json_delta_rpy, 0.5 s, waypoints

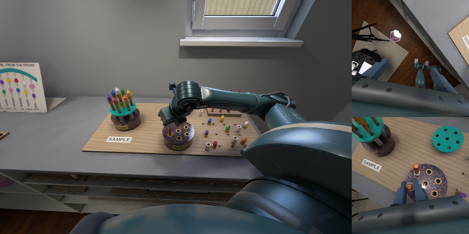R 435 -217 147, 52 2 -85, 3 -100 0, 19. L 466 368 296, 0 0 -100, 0 -100 0, 110. Base. Head -32 40. Camera 102 -44 489, 65 -40 -65, -52 -85 0

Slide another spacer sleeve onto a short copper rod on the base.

{"right": {"position": {"x": -1.3, "y": -0.1, "z": -52.4}, "rotation": {"roll": 0.1, "pitch": 0.0, "yaw": 0.0}, "grip": 0.12}}
